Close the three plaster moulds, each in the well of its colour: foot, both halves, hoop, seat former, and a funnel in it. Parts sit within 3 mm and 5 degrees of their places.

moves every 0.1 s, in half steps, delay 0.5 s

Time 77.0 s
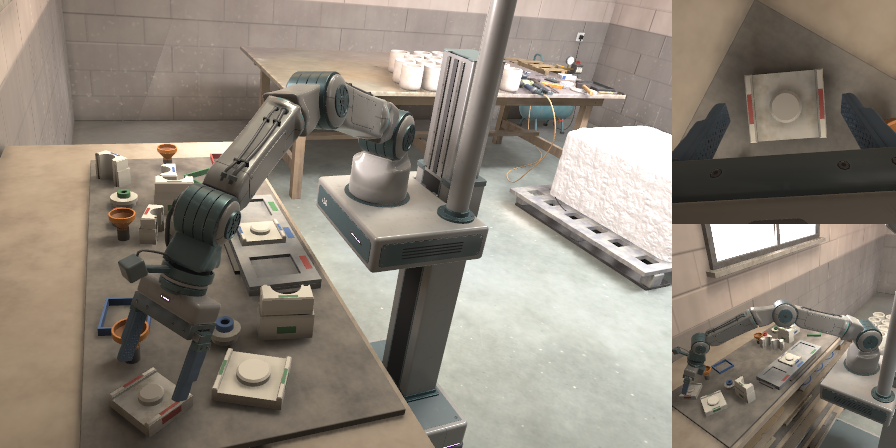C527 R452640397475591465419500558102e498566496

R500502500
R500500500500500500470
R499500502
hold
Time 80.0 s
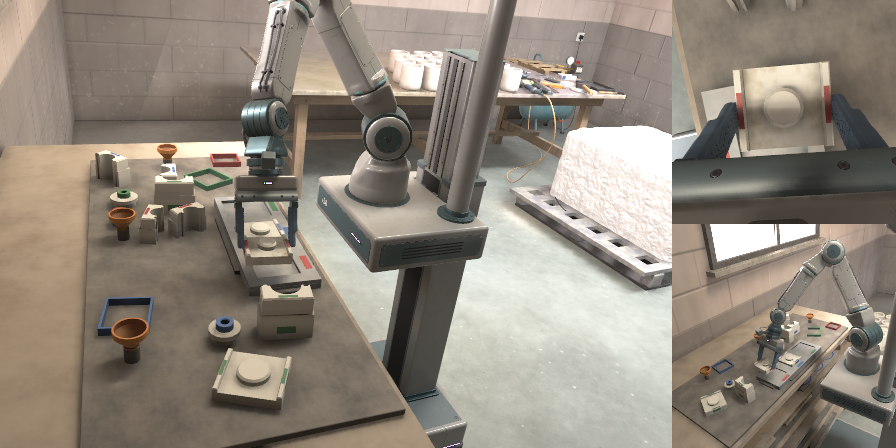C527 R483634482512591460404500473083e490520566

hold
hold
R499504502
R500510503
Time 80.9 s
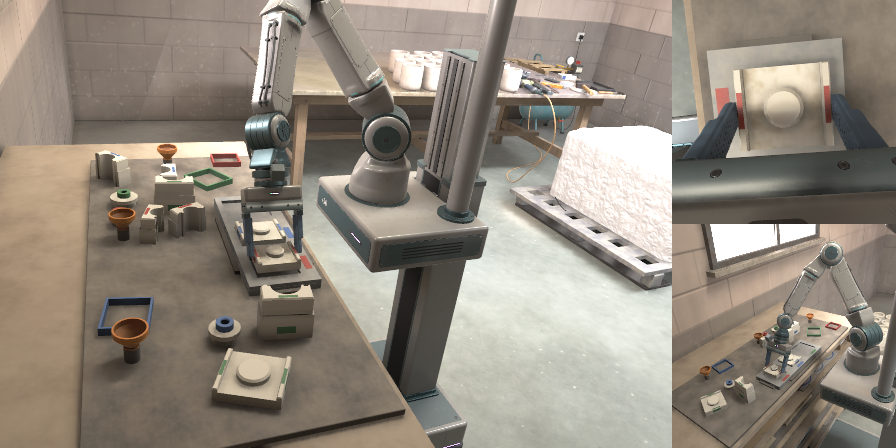C527 R486642488515591461406501465083e485524570

hold
hold
hold
R500502500500500500513
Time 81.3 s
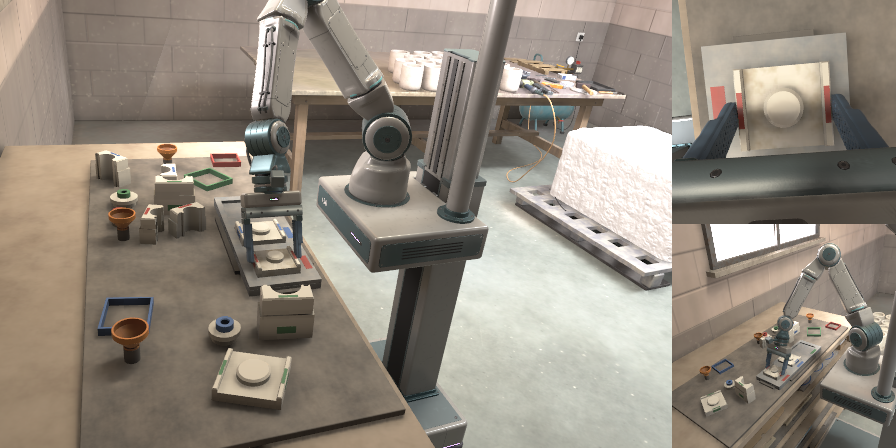C527 R486645488515591461406501465083e483525568

hold
hold
hold
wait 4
R500488500
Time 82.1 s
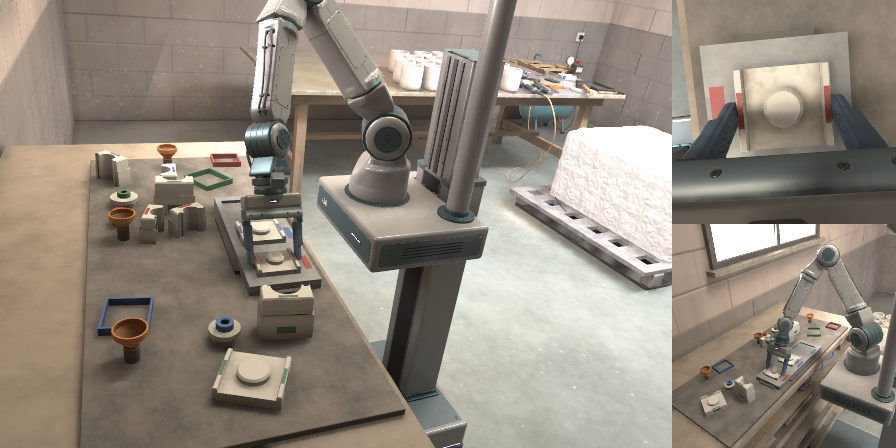C527 R486645488515591461406501465083e483525568

R500474500500500500514
R499446489502502501500
R500426472504504501500
R500420439510510503500
R500434410515514504500e545480434
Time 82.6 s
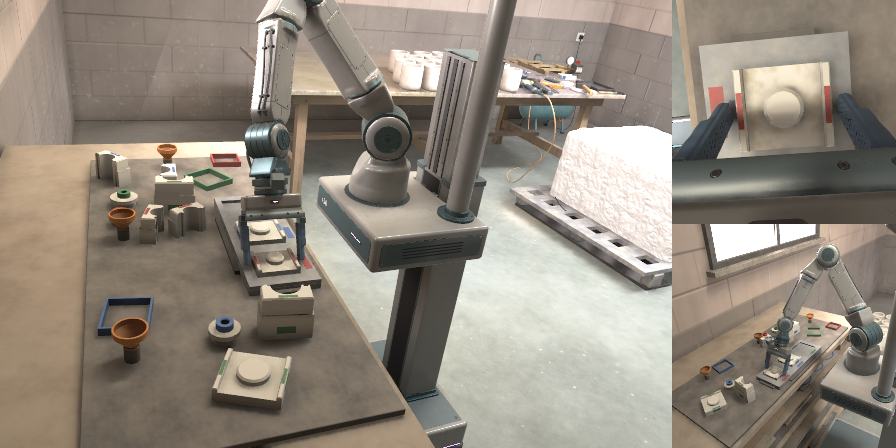C527 R486645488515591461406501465096e483525568

R501460386516518505500e522502405
R499484379518518504500e506520390
R497498375519520505500e500536378
R500500372520522503500
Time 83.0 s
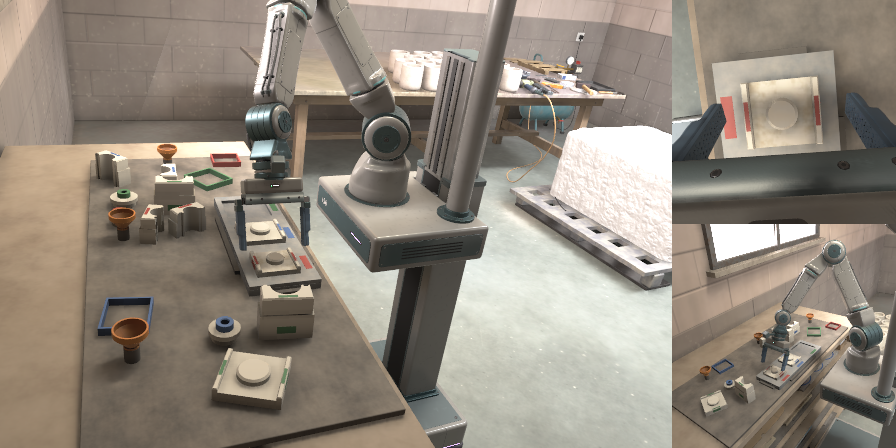C527 R485632483513592463405501469110e492519568

R501502370520522503500
R501504370520520503500
R501514370520520503500
R503528372520522503500
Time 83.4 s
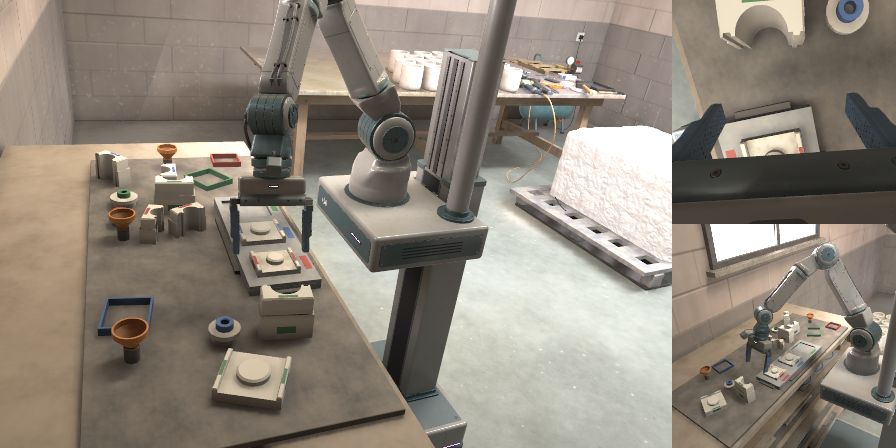C527 R485627459506596474402501481110e494522547

R501550383519520502500
R502564402514516501500
R498558435508510499500
R497538465504506501500
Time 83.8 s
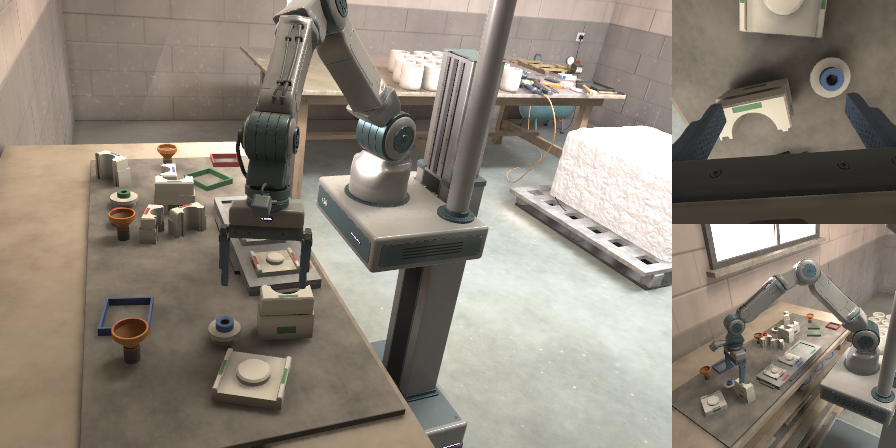C527 R485628433501599488400501496110e495536521

R497516488
hold
hold
R500500500
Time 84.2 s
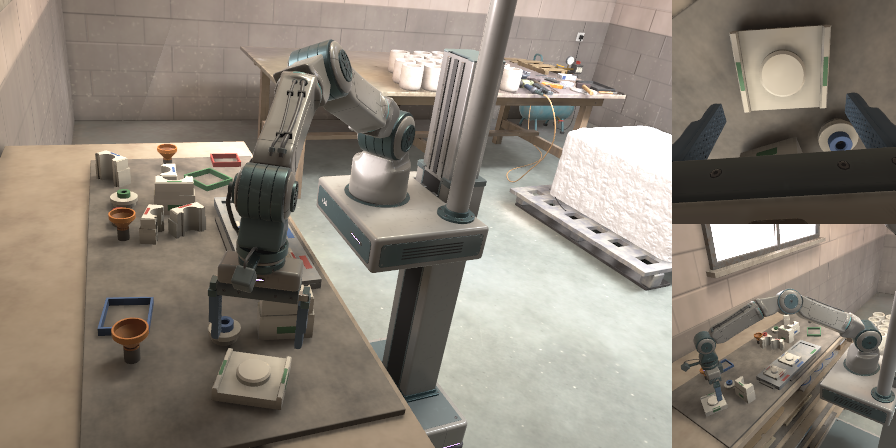C527 R486638414500600500400500507110e500560499

hold
R500504500
R499514502501500498500
R499528502
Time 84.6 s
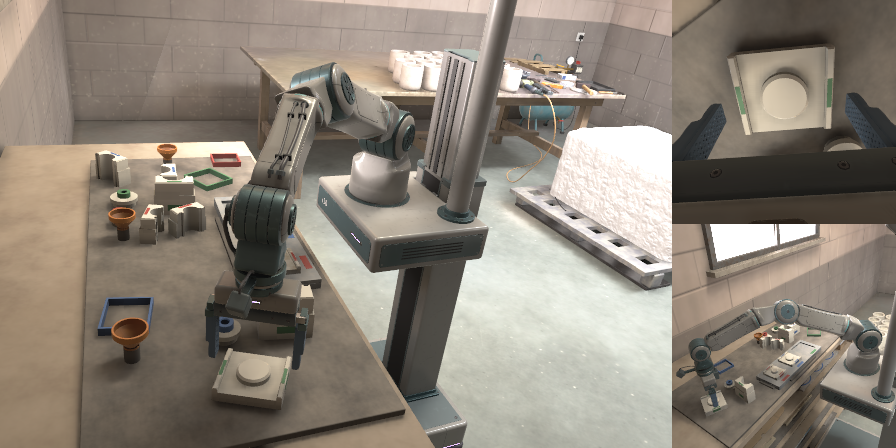C527 R485640412500600500400500509110e501564496

R500542500
R500540500
R500528500
R500514500
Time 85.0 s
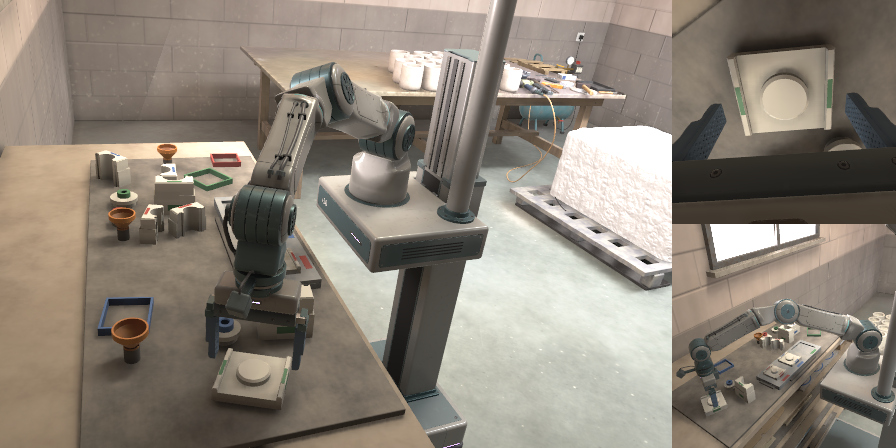C527 R485641412500600500400500509110e500564496

hold
hold
R500498500498500499479
hold
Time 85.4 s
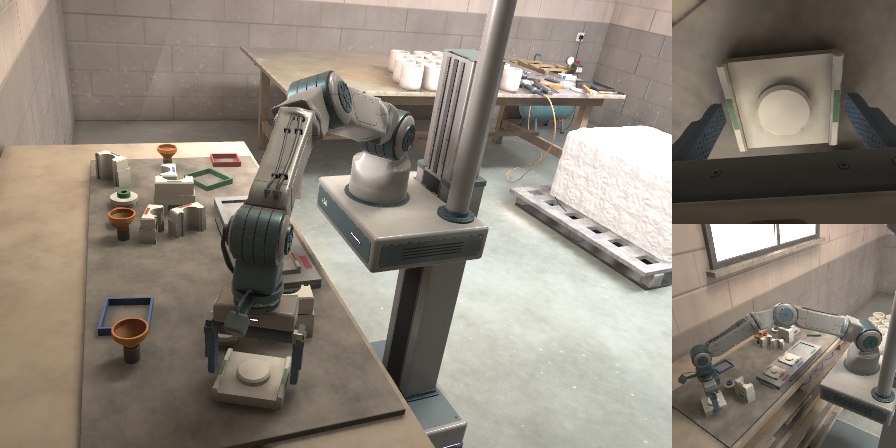C527 R485649412500600501400500509110e500568495

hold
hold
hold
hold
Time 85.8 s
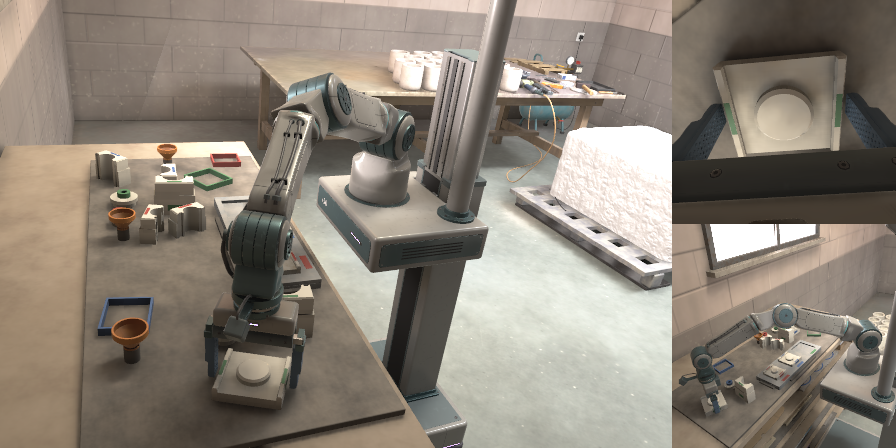C527 R485650412500600500400500509099e500568495

R499488502
R499472502
R500440500
R500416503
R498402516500498500500
R494408536500496500500
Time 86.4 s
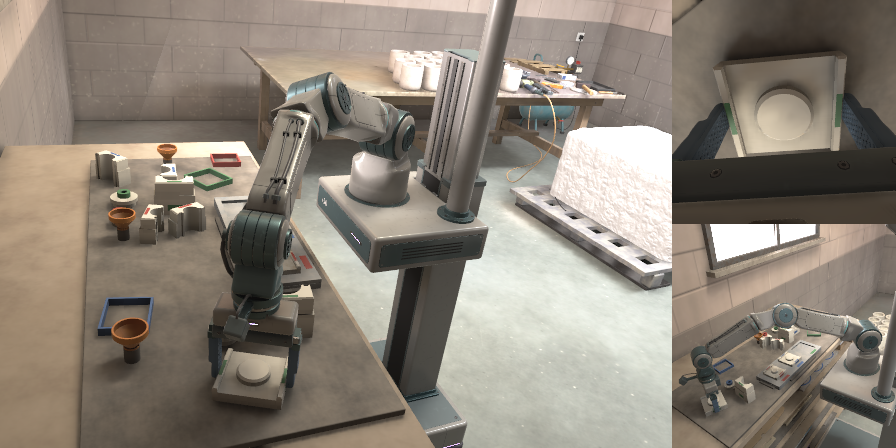C527 R485649412501600500400501509100e500568495

R487432571500494500500
R482460603500492500500e470402589
R479482629500488500500e468402605
R477492638500486500500
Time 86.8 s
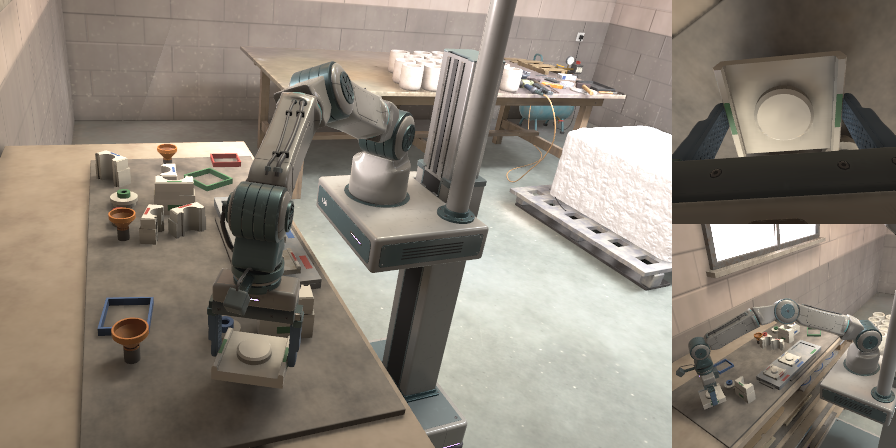C527 R485635413501600500400501508100e501561498

R477498641503488500500
R478498641503488500500
R478498641501488498500
R478498641500486500500
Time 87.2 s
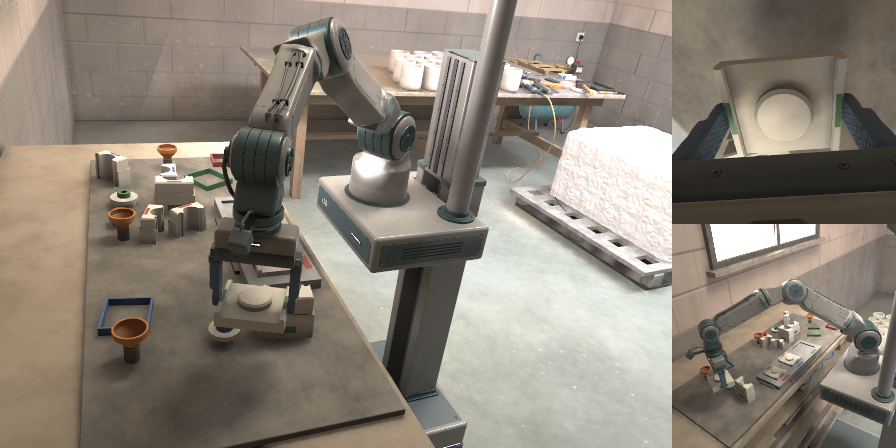C527 R482625431500600499400500502100e496542514

R477498641500486500500
R477498638501488498500
R476498639501488498500
R476498639503488500500
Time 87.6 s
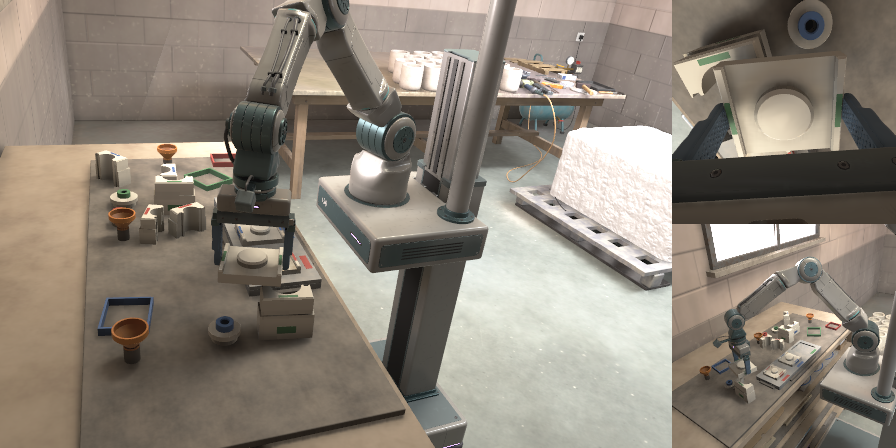C527 R478625459500600500400500494100e496527535

R477498641502486501500
R479498639500486500500
R477498641500488500500
R476502639502488501500
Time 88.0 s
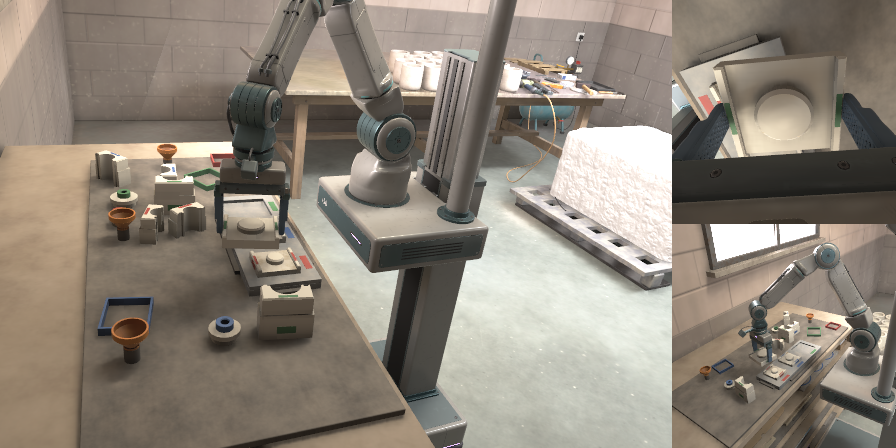C527 R474625483501600500401501486100e499519549

R476520639502488501500
R477540635503488500500
R481564617501488498500
R486574591500490500500
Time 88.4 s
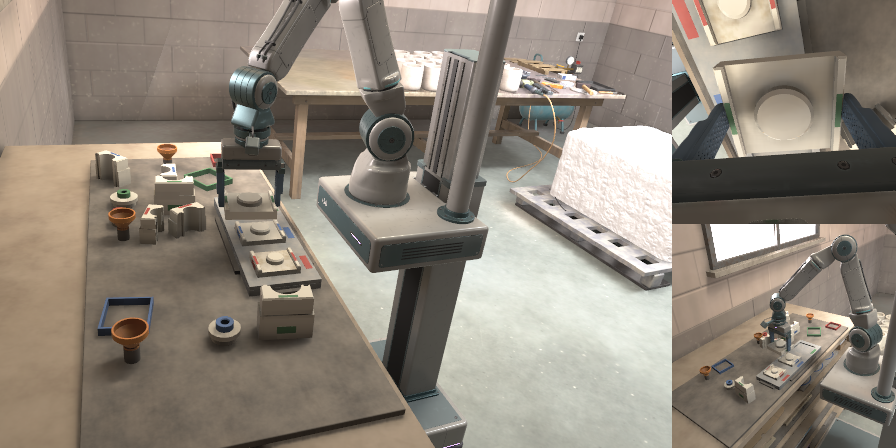C527 R469625512501600500403501476100e509512564

R492562555
R496538525502498501500e462512513
hold
R500504500
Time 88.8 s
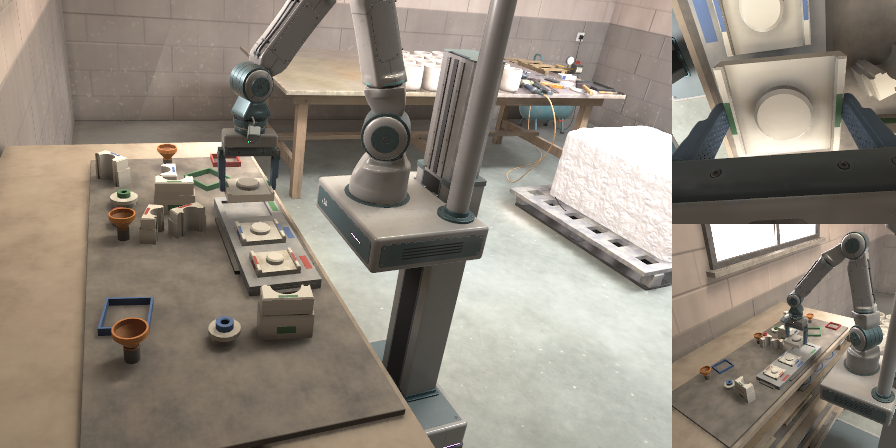C527 R465631539501600500405501469100e516509572

hold
hold
R501504498
R502510497
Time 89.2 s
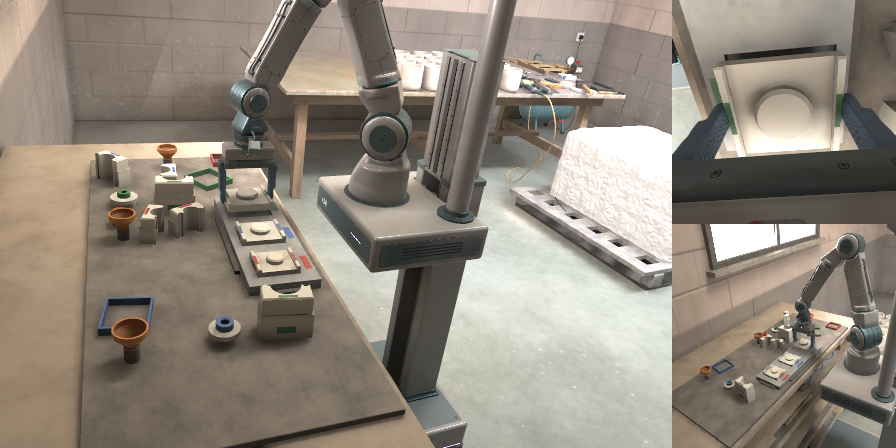C527 R463642549501600500406501465100e507512576

R502514497
R500516497
R500514500
R500512500
R500506500
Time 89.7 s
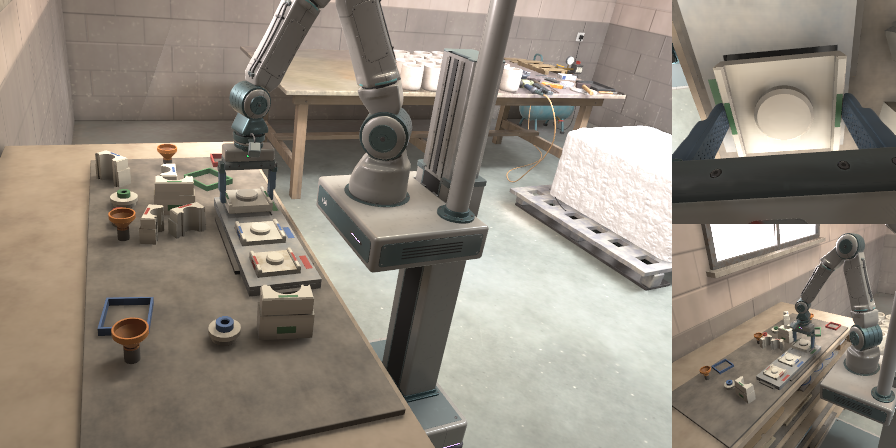C527 R463642549500600500406501465100e506512577

hold
hold
R500502500498500499510
hold
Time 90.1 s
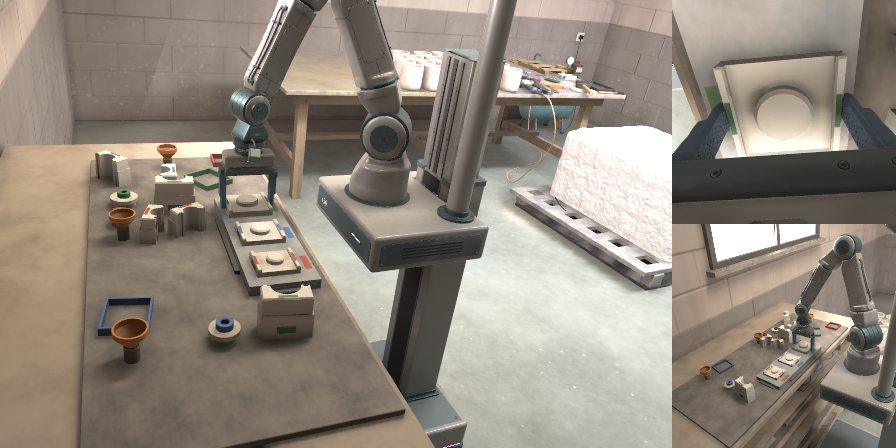C527 R464646548501600500406501465100e502513576

hold
hold
hold
hold
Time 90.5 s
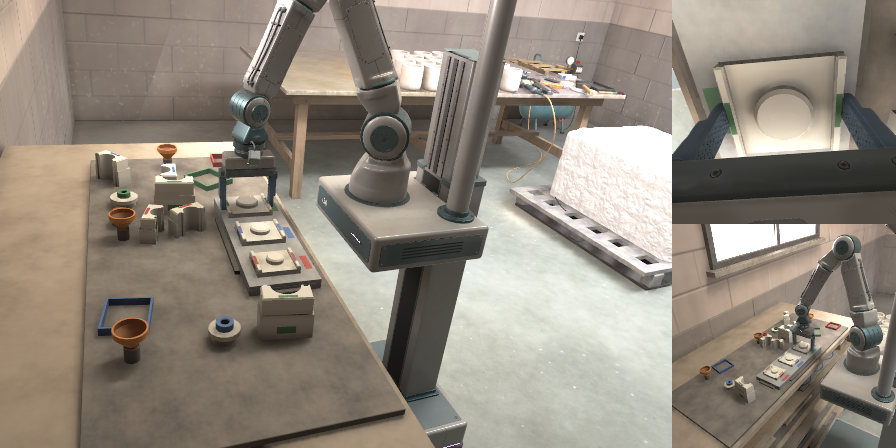C527 R464646548501600500406501465108e502514576

R500492500
R500478500
R498452499
R495434496500498500500
R481438485500492500500
R462456470500484500468
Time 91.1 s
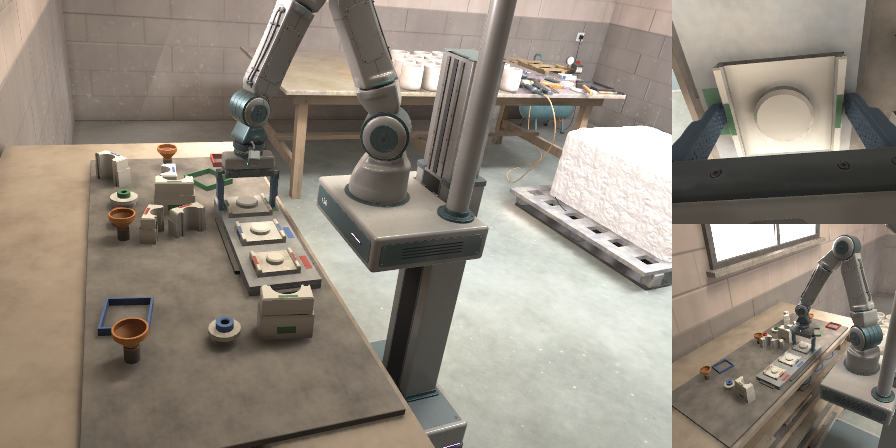C527 R464647548501600500406501465110e502514577

R436480449500472500500
R418494432500464500500
R409500422500460500500
R410502423499460502500
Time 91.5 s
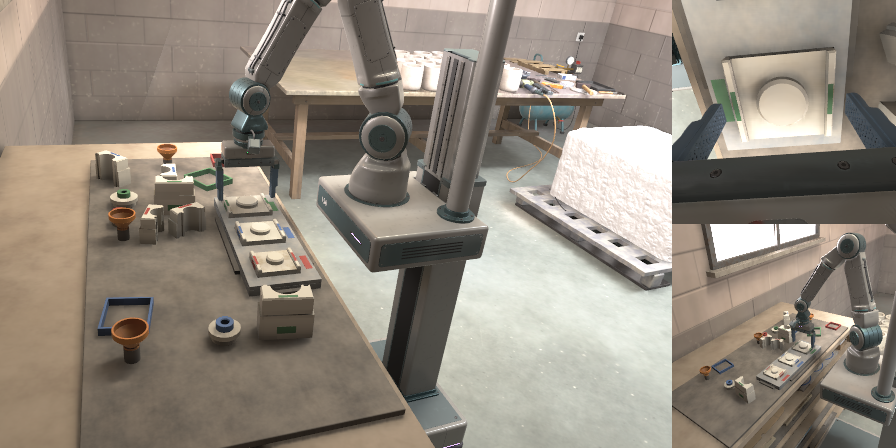C527 R463638548501600500406501465110e509511577

R426502436499466502500
R443504452499474502500
R466504473500486503500
R484504488499494502500
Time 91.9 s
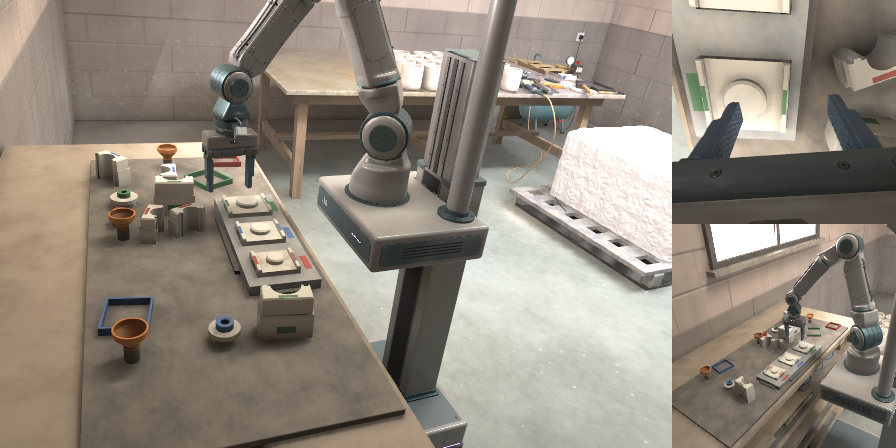C527 R452632539501600500414501450078e503513576

R497502498500498500500
R500500500
hold
hold
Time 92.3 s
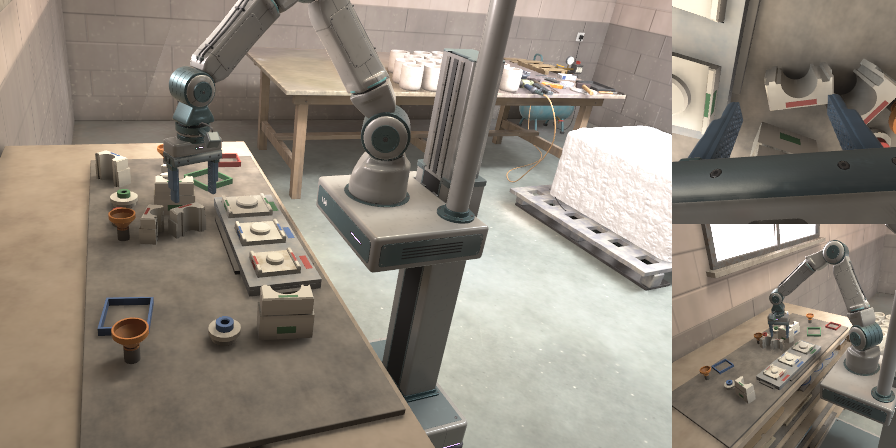C527 R437633526501600500428501431078e488521574

hold
R501510498
R503522500
R503540500
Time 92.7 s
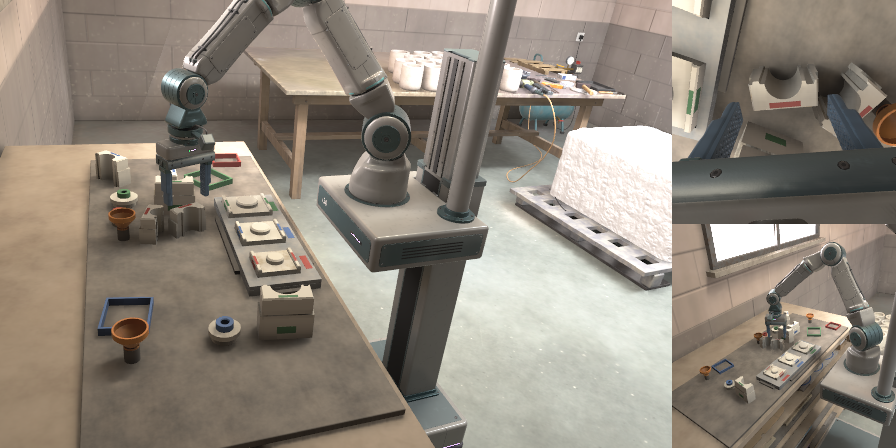C527 R435633524501600500430500428078e485523573

R500546500
R500538500
R500520500
hold
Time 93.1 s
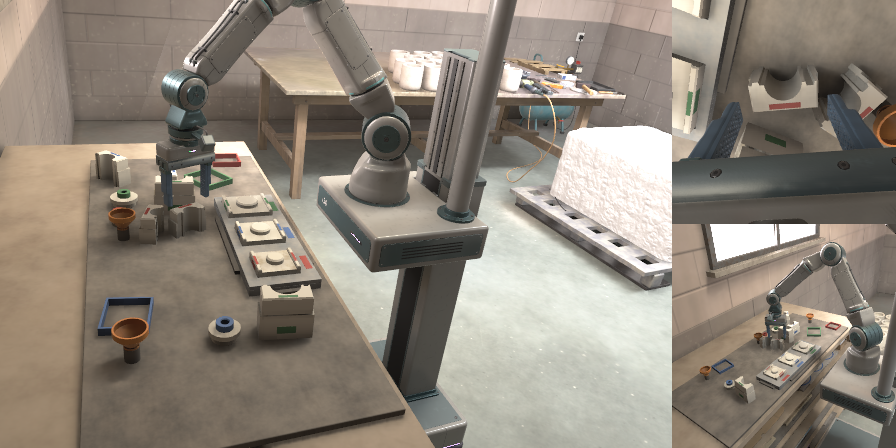C527 R435635524501600500430500428078e485523573

hold
R500500500
R500500500502500501479
hold
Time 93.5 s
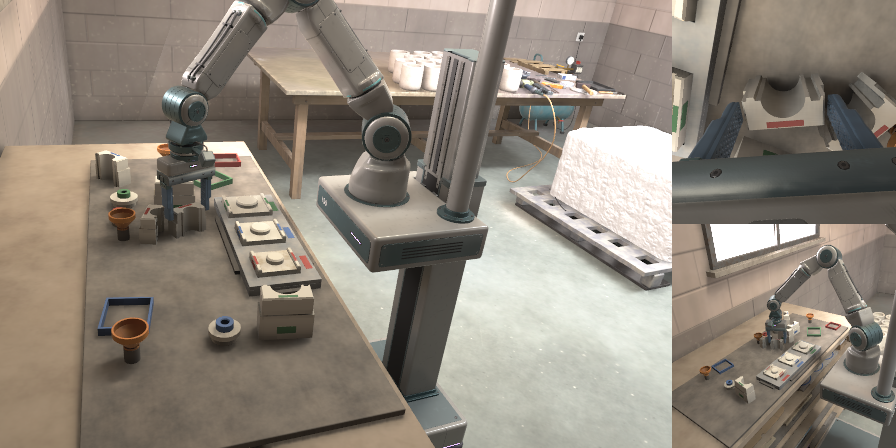C527 R435642524501600500430501428078e481526572

R500500500500500500500
hold
hold
hold
R501488498500502500500
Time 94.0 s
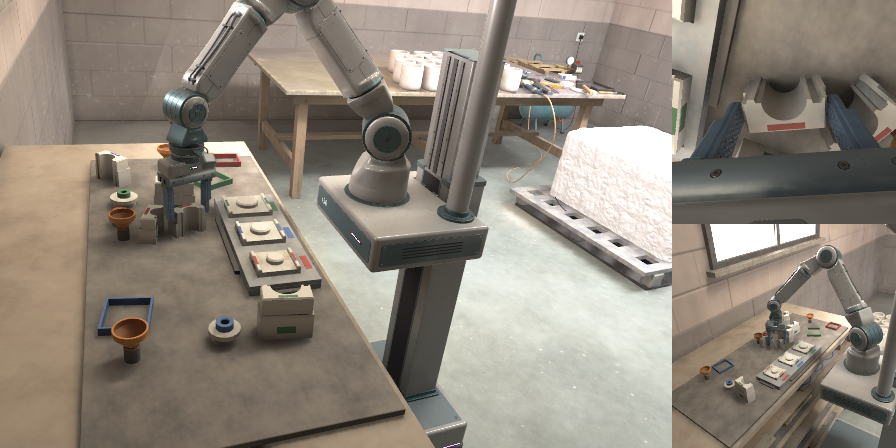C527 R435643524500600500430500429067e481526571

R505474497500506500500
R517446488500520500500
R535428479500536500500
R553430466500554500500
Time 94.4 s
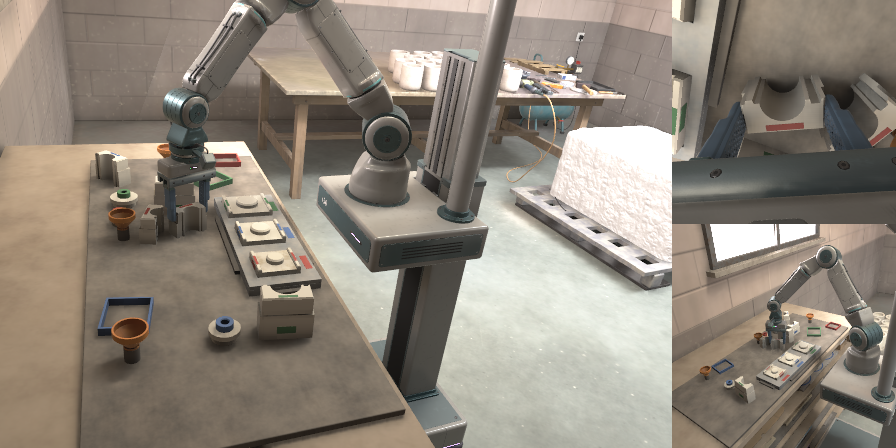C527 R435643524500600500430500429067e481526571

R566452458500568500500
R571476452500574500500
R573492453498576499500
R573498453498578499500
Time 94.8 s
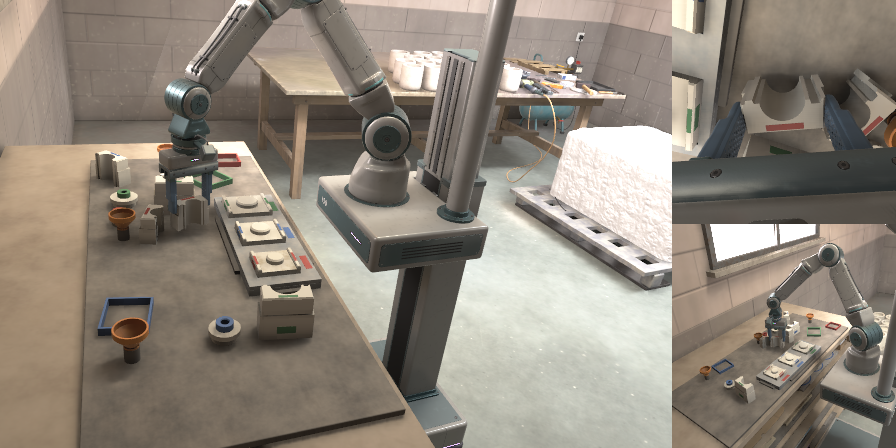C527 R438634522500600500421500438067e488521571

R573500453500578497500
R574498452501578498500
R574498452500578500500
R576500453500578500500
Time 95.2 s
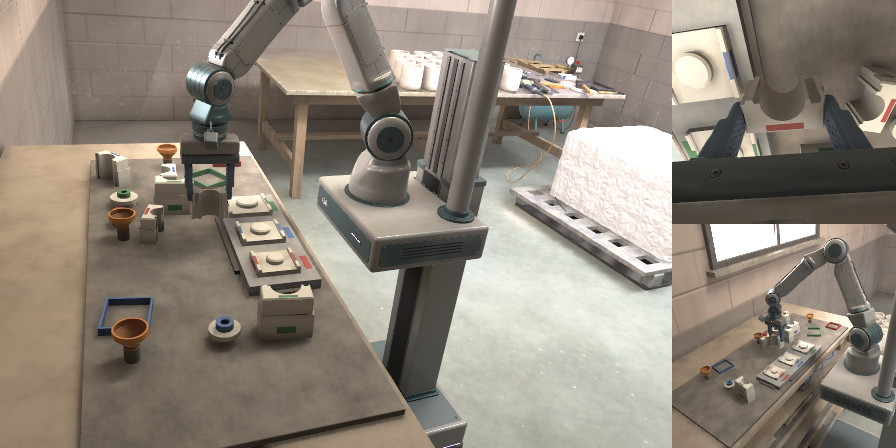C527 R452627513500600500402500483067e500515564

R573500453498578499500
R573500453500578497500
R572500455498578499500
R565504460500570500500
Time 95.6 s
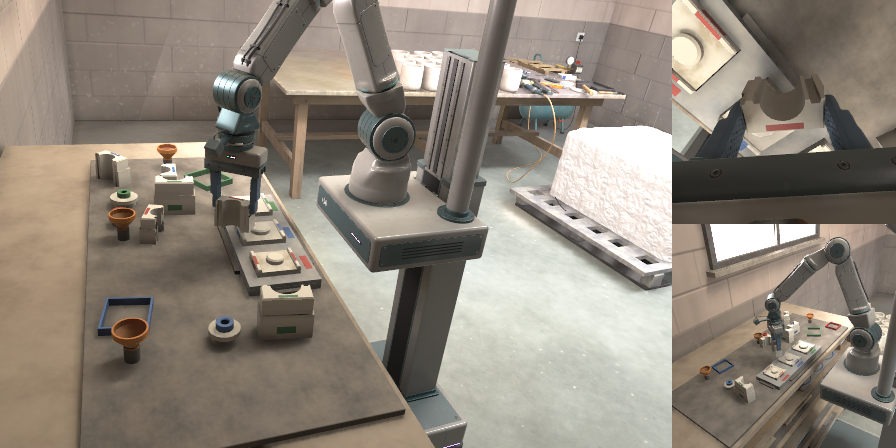C527 R465627505500600500405500530067e505514559

R556508465500558500500
R536512477501540498500
R520512488498522499500
R505506497498508499500
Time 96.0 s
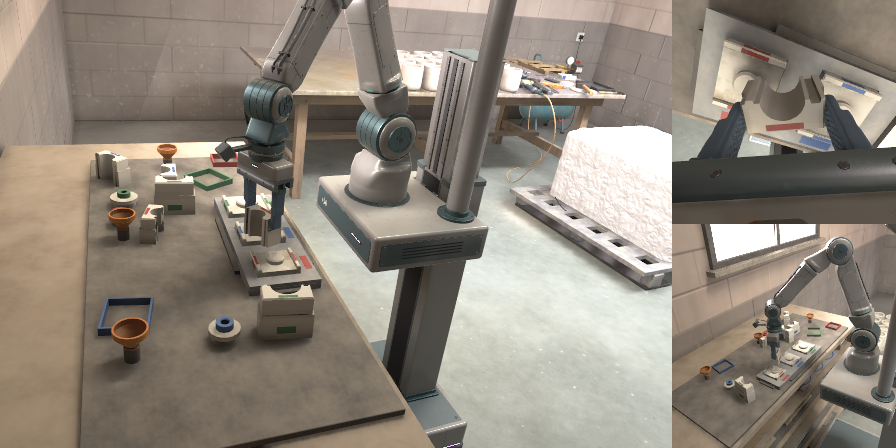C527 R481627494500600500439500579067e514512553

R501502498
hold
R500500500
hold
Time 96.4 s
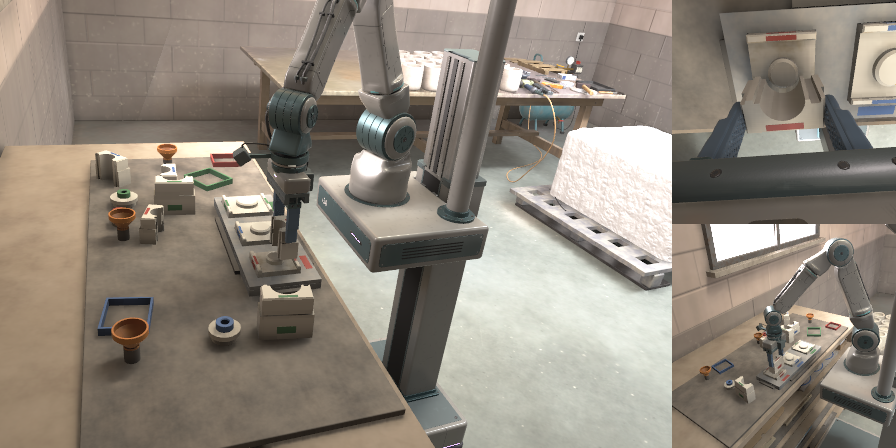C527 R490630489500600500465500594067e516512549

R499502502502500501500
R498506503
R496512505
R499514504
R499518502
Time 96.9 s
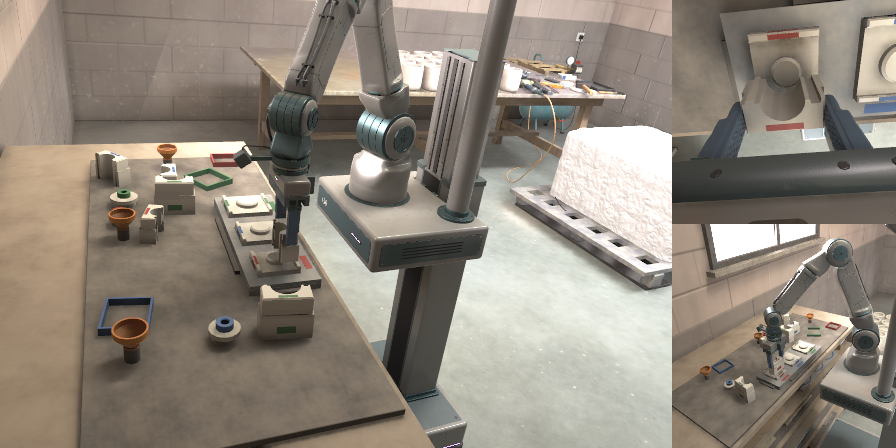C527 R490630489501600500466501594067e515512549

R500520500
R500516500
hold
hold
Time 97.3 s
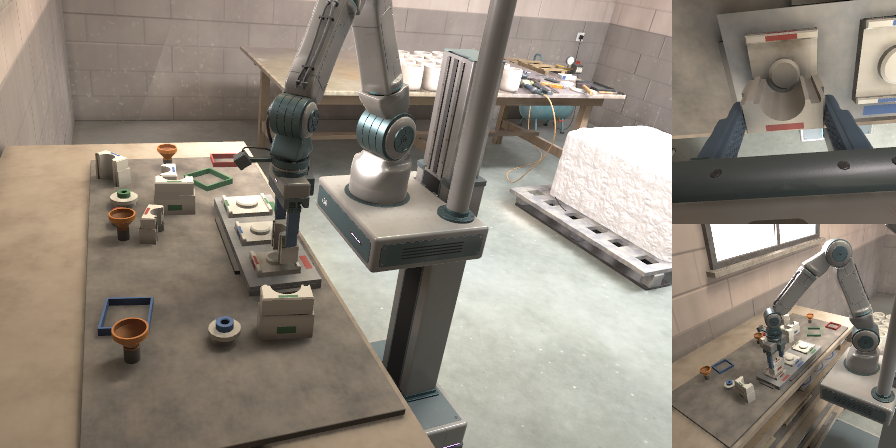C527 R489632490500600500466500594067e514513548

R500504500500500500513
hold
hold
R500500500
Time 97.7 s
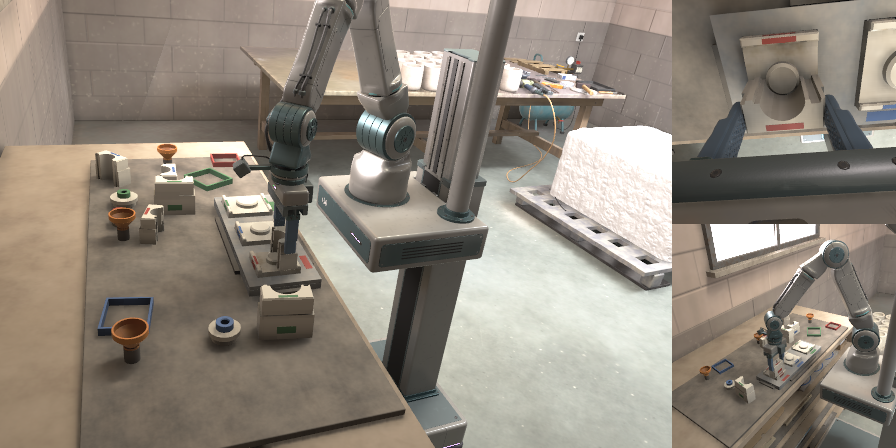C527 R489635490500600501466499594067e513514546

hold
hold
hold
R500488500
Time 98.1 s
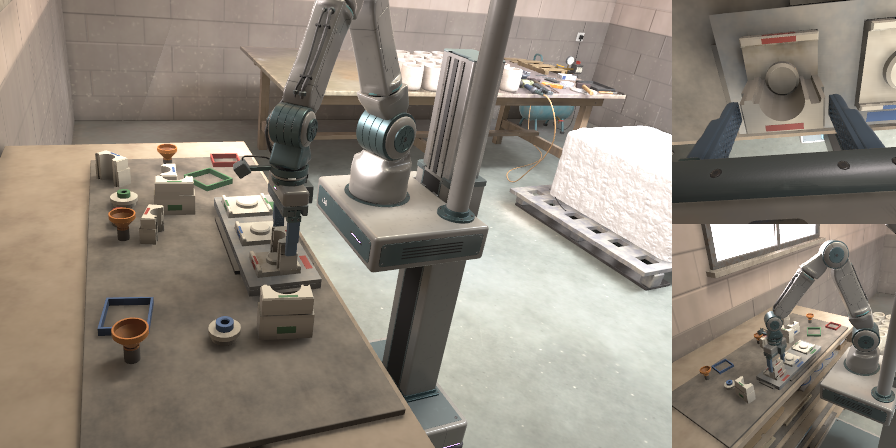C527 R489635490500600501466499594080e513514546

R500474500
R500456500
R501448496500496500522
R502460481500482500500
R503480464500468500500
R506496441500450500500e470516474
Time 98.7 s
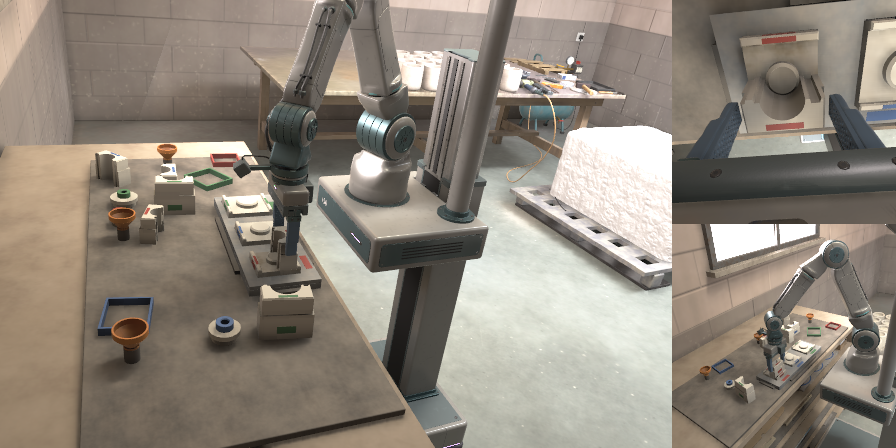C527 R489634490500600500466500594080e513514546

R509498425500434500500
R509500418500426500500
R510500416500424500500
R510502416500424500500
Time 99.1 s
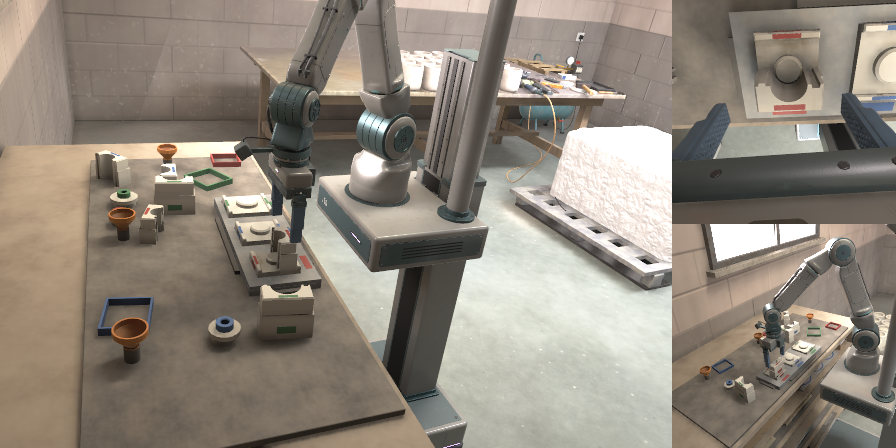C527 R490625486500600500455500590102e516512549

R510500416499424502500
R509500415499424502500
R509502418500426500500
R507506427500434500500
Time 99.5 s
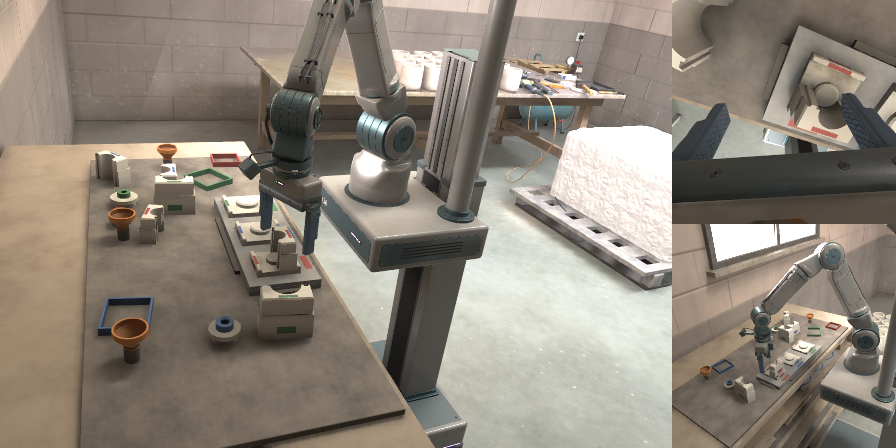C527 R491625471500600501419500558102e508517541

R506510438498444499500
R507512459498462499500
R503512480500480500500
R501506493499492502500
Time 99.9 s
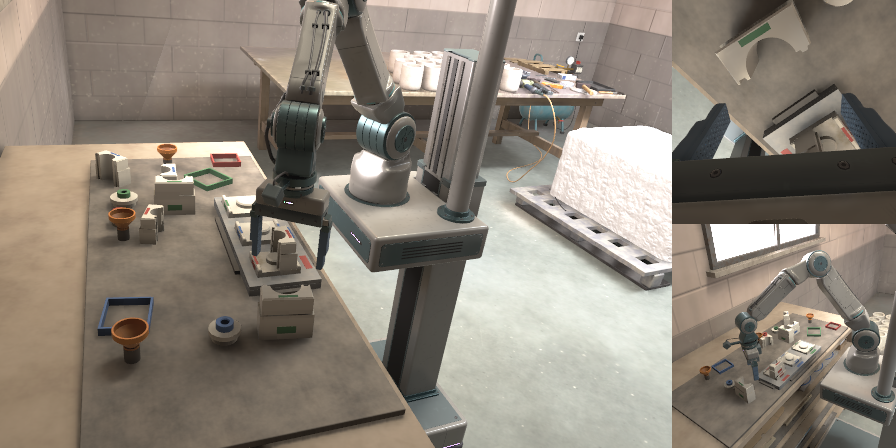C527 R493625454500600501400500509102e502526530

hold
hold
hold
R499512502
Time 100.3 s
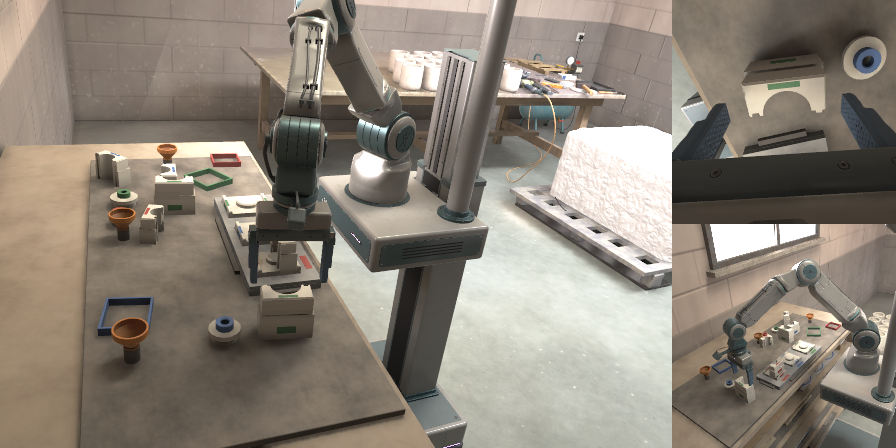C527 R494627445500600501402501481102e498531525

R499524504
R499540504501502498500
R500546500
R500538500
R500522500
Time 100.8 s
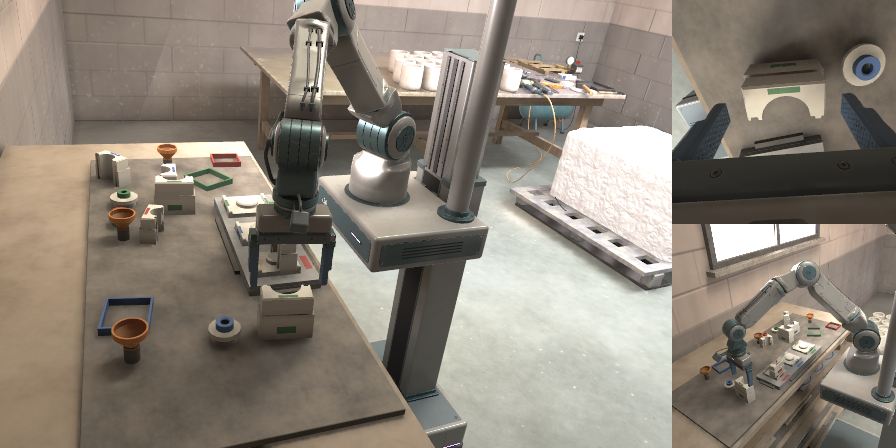C527 R494628444500600500402500479102e498532524

hold
hold
R500500500
R500500500500500500470
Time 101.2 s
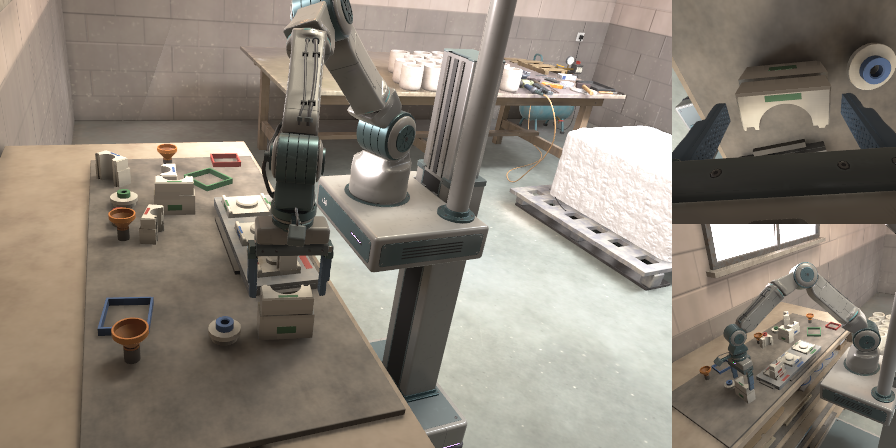C527 R494634445500600501402501480102e497535522

hold
hold
hold
hold
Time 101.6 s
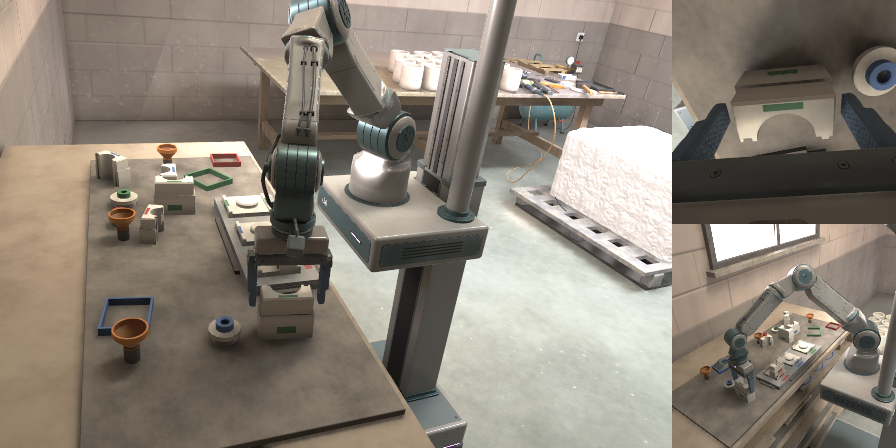C527 R494637445500600500402500480102e496536521

hold
R502488501
R500474503
R494442513499504502500
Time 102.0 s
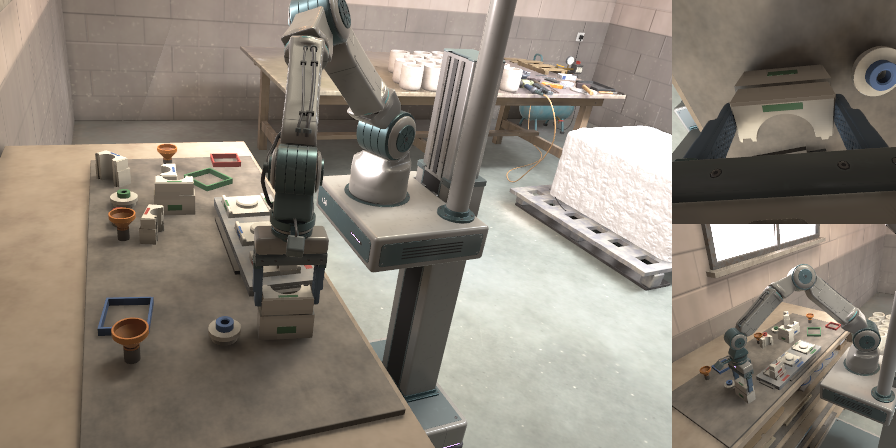C527 R494637445500600500402501480083e496536521

R488416531499512502500e511458550
R478400567500526500500
R466402598500538500500
R458418620500548500500
R456440629500552500500
R454468632501552498500
